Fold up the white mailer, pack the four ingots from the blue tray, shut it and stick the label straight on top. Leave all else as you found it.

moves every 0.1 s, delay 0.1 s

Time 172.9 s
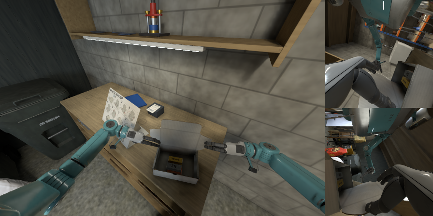C537 R561620327433553552428438470067t516506624i521587625m504588625e613586247 L484625336570569517432557547096t515509624i521398625m504398625e414601276 E511537

L493490521508503486500
L496493513505501491500
hold
hold
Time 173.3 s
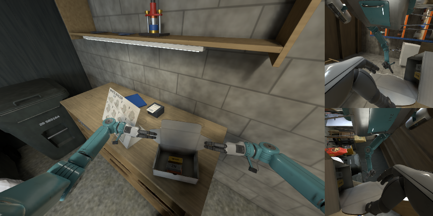C537 R561620327433553552428438470067t516506624i521587625m504588625e613586246 L481620344582553522445563556096t515509624i521398625m504398625e419599282 E511537

hold
hold
hold
L500501500
hold
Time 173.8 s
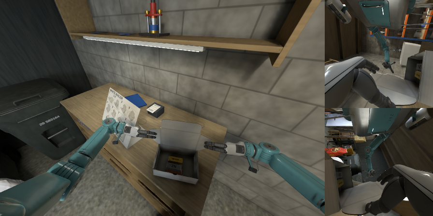C537 R561620327433553552428438470067t516506624i521587625m504588625e613586247 L481620344582553522445562556096t515509624i521398625m504398625e419599282 E511537

hold
L500500500
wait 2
R503501511 L502501509t500492501i500503500m500506500
R505501521e483503522 L505502519t500486501i500509500m500512500
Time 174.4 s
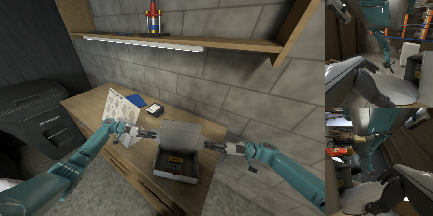C537 R561620328433553552428438470067t516506624i521587625m504588625e613586247 L481620344582553522445562556096t515509624i521398626m504398625e419599282 E511537

R506501527e477502528 L507502525t500487500i500511499m500512500
R503502525e476500528 L508502523t500497499i500510499m500505500
R487501517e480505517 L519501510t500497500i500504500m500504500
R472500510499501500500e486510503 L529499498499498501500t500496500i500502500m500502500
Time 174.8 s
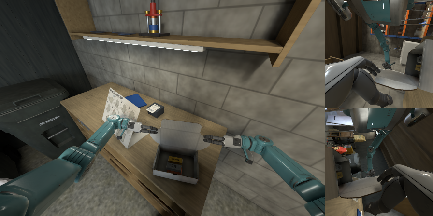C537 R562621338432552552428437470067t516506624i521587625m504588625e604587257 L485621353582552522446563556071t515496624i521411625m504409625e426593292 E511537

R476499502495506500500 L522498492496494502500t500498500m500503500
R489497495491511500500 L509497491492490504500t500499500i500501500
R496495491488513501500 L501496491489487504500
R497494491488513502500t500501500 L500495491488486503500
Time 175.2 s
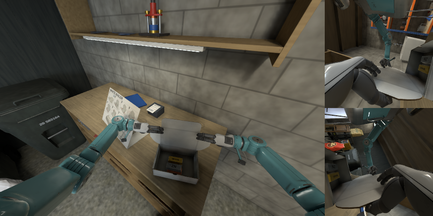C537 R555621338438558553426435483067t515505624i521587625m504588625e603591253 L492621350578558525438564544067t515495624i521412625m504412625e426598286 E511537

R497494492488513504500 L500494492487486500500
R496495492489513507500 L500494492487487498500
R496494493489512509500 L501493493487488496500e489508480
R496494494490512510500t501502501 L501493493487488494500
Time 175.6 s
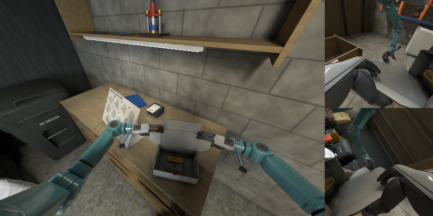C537 R553619335444563554430430509068t514505624i521587625m504588625e609592242 L492619347572563528431570519068t514495624i521412625m505413625e420604275 E511537

R495494495492511512500 L502494494487488492500
R494495496493511514500t502503501 L503495494488489491500t502498500
R494495496495511515500 L504495494490489489500
R493494496497511515500i500498500m500499500e482521480 L505495494491489487500t504496501m499498501
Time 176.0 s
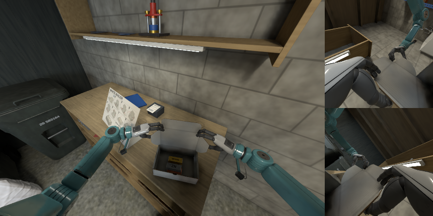C537 R551616333442560555446421529070t513503624i521587625m504587625e610595235 L493616345575560529439579494069t513497624i521412625m505414625e418607267 E511537

R493494497499510515500t502508500i500495500m500498500e473526480 L505495495492490486500
R494496498501510516500t502513500i500493500m500496500e466527481 L504496496494490485500t505494501
R497498498503511516500i500494500e461526481 L502498497497489485500t504497500i500501500
R500499497505511515500t503500500i500505500m500502500 L499499497498489485500t502494500i500504500m500502499
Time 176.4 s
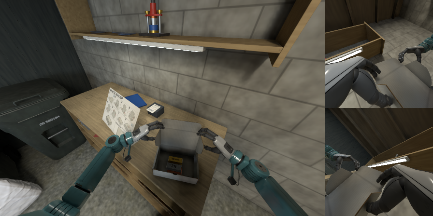C537 R549614333439547564470412536060t513508624i521582625m504585625e600605227 L495614343581547536459588478069t514496625i521412625m504412626e423612258 E511537

R502500496506511514500t503496500e456522483 L497500497499489485500t501491500i500506500m500503499e521509477
R503501497506512514500t504495500e452520486 L496501498500489485500t501490500m500503499e519507479
R503503497505512514500t504496500 L496502498500488485500t502500500i500497500m500498500e524506480
R502503497505511514500 L497501498499488485500i500495500
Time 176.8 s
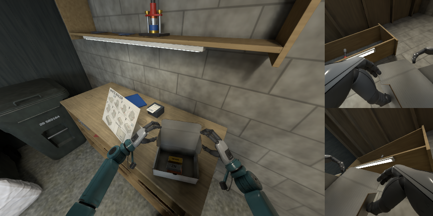C537 R551613332443529577495406532066t514506624i521587625m504587625e583614219 L493613343582529549483594472059t513490624i521418625m504415625e432616248 E511537

R502502498503509511500t504498500 L499501499498491489500t503505500
hold
Lt504503500
R500500500500500500500 L500500500500500500500
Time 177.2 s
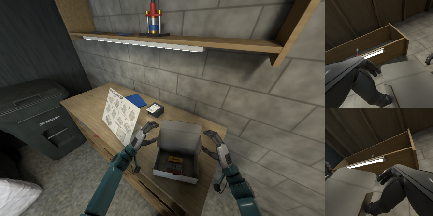C537 R552613331448520583510405529068t515504624i521588625m504587625e571616216 L492613343580520556498595469066t514494624i521413625m504412625e440617242 E511537

R500501500500502502500t503501500 L500501500499498498500
R499501501499504506500 L500502501497495495500
R498501502496506507500t503502500 L501502501493494496500t503501500
R499500503491506507500 L502501502489495498500
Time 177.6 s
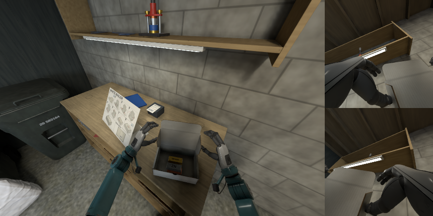C537 R553613331450519584515406531069t515504624i521588625m504587625e569617216 L491613344578519559503594466067t515495624i521413625m504412625e442617241 E512537

R499500504487504506500t502503500 L502501503486496500500
R499499504484503504500 L502500503483497503500t504500501
R499499504482501503500 L503500503482499504500
R498499504482499503500t502503501 L504499503482501504500
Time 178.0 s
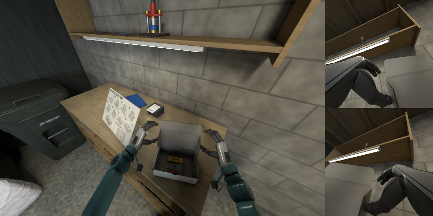C537 R553613333453533582524416548067t515505624i521588625m504587625e570616212 L491613345574534558504584446068t514495624i521413625m504412625e437617237 E511537

R498500504482498503500t503502501 L505498503483503504500
R498500504482497503500 L504499502483504505500e421459560
R500501502487498502500e549476517 L500503501487502504500t504499500e447464547
R501502500494499501500 L498504500
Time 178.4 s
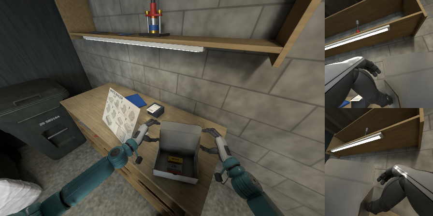C537 R552614334449551569525432569065t515507625i521588625m504587625e594609216 L493614346574551544497568427068t516495625i521413625m504412625e408607254 E512537

hold
Rt502499500 Lt502500499
Rt502497500i500501500m500501500 Lt501500499i500501500m500501500
R496500500501496497500t502494500i500503500m500503500 L503501497502504503500t499496500i500505500m500505500
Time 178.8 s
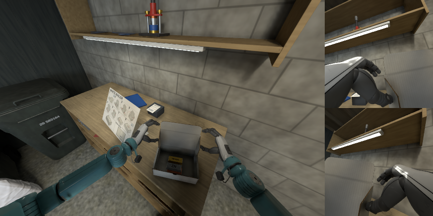C537 R553614334449553567525434571065t516508625i521588625m504587625e600606218 L492614346573553543496566425067t516494624i521413625m504412625e402603259 E511537

R491500499503490493500 L507502493505510506500t499493500
R488501496504487491500t502494499 L508504489507513507500i500505500m500505500
R489504492504487491500t502496499m500501500 L506507485507512507500t500495500i500505500m500505500
R491508486505490493500 L503511481507509505500t501496500i500505500m500505500
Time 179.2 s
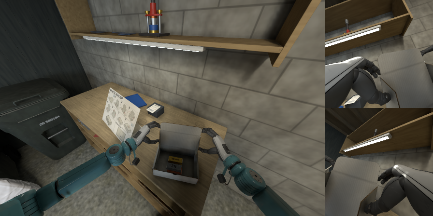C537 R549615332445556562508429570073t515502624i521590625m504590625e604603220 L494616342574556537480571432055t514488624i521418625m504418625e401601260 E511537

R492512482505493495500 L500514479507507502500t501496500i501500500m500505500
R493516480505496496500e474517476 L497519478506504501500t501496500i500499500m500505500
R495519481505498498500e466519473 L496523479506502500500t502496500m500505500
R496523482504499499500t502500500e464518475 L496526480505501499500t501496500m500505500
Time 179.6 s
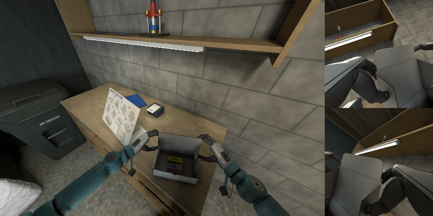C537 R546620325443555561495424565075t516501624i521590625m504590625e600606215 L494622333575556536472576441047t514483624i521418625m504424625e406608249 E511537

R497524484504499500500t502501501e465514480 L496527482503500499500m500505500
R498526487503500500500 L497526486502501498500t501497501i501500500m501500500
R499526490502500500500t501501501 L498523489501503497500t501497501
R502524492501500500500t501501500 L499516494499507494500t502497500m500500499
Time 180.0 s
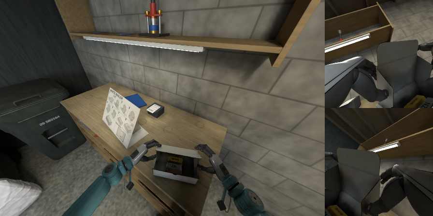C537 R545631318443552563494421561074t516502625i521590625m504590625e586612206 L492633327577552537472579446043t513480624i521418625m504425626e418613235 E511537

R505521494 L500506498497511491500t502496500
R504515497t500501500 L500499500497512490500t502495500i499500500m499501500e497500521
R502509499 L501498499497511491500m500501500
Rt497496500 L503497498498508494500t502496500m500501500
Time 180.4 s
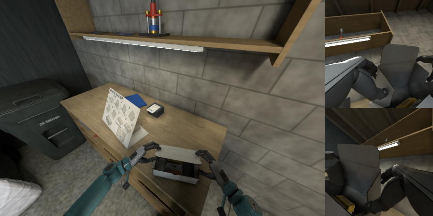C537 R546638316443552564495420560068t519508625i521590625m504590625e579614204 L492634325587542523475581448041t514476625i521418625m504422626e421614239 E511537

R500504501t496493499 L506495497t501495500
Rt495491499 L507494497
Rt495490499 L507494497499501500500t501495500
Rt494489499 L506494498t502495500
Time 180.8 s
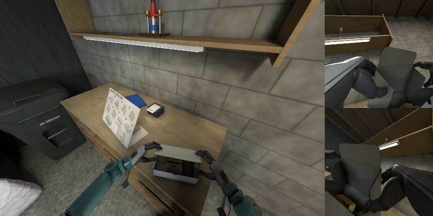C537 R546638316443552563495420560067t518509625i521592625m504590625e579614204 L494632324590539518475582448039t513473625i521418625m504422626e420614242 E511537

Rt494488499 L506494499t503493498i500505500m501503499
Rt493487498i500498500 L506497499
Rt492486498 L506499499i500505500m500504499
Rt492485498i500497500 Lt502495499
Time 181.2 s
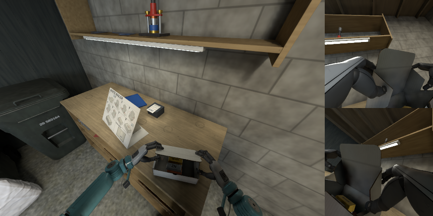C537 R546638316443552563495420560068t518508624i521592625m504590625e580614204 L496631323590539517475581448033t514469624i521420625m504424625e420614242 E511537

R501505501t492485498 L503500500i500504500m500503500
Rt492484498 Lt501494499m500503500
R501505501t491484497i501498501 Lt501493498i500505499m500504499
R504495499501496498500t491483497 Lt501492498i500506499
